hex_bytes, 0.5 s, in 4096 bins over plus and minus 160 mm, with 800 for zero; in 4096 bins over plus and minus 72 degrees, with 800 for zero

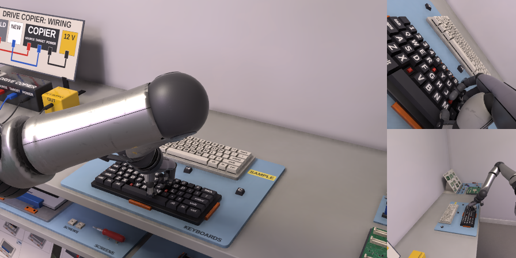R -92 640 868, -1 100 -3, 51 3 86, 11, tips 15 22 91, 16 54 92, 6 38 53, -9 36 47. Base. Camera 671, -1 48 88, 100 2 0

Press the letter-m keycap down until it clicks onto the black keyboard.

80170C7AB860802801D2980080D7F77F98137FF8007F784D8037EA84E800800800
